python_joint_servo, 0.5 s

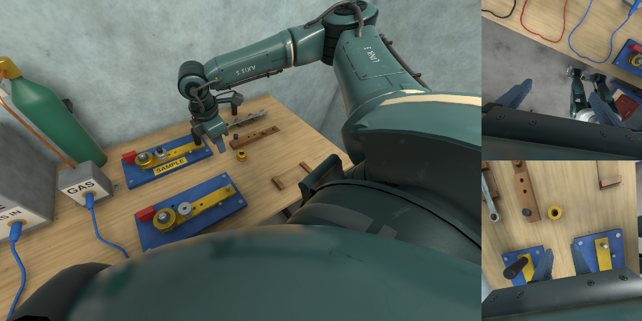R joints 101 50 -112 109 -91 85 -22, 428 -259 114, -3 -18 -98, -98 18 0, 34. L joints 20 114 10 131 -53 96 -139, 259 327 325, 0 0 -100, 0 -100 0, 110. Torso joints 435. Base. Head -41 50. Camera 87 -50 509, 49 -42 -77, -66 -76 0
right.servo_j([1.768, 0.875, -1.954, 1.901, -1.592, 1.479, -0.382])
right.gripper.move(0.034)
left.servo_j([0.343, 1.986, 0.176, 2.292, -0.919, 1.679, -2.417])
left.gripper.move(0.110)
torso.move(0.435)
base.move(0.000, 0.000, 0.000)
head.move(-0.715, 0.873)

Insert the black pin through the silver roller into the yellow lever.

right.servo_j([1.699, 1.068, -1.919, 1.663, -1.546, 1.347, -0.806])
left.servo_j([0.342, 1.988, 0.178, 2.290, -0.917, 1.681, -2.419])
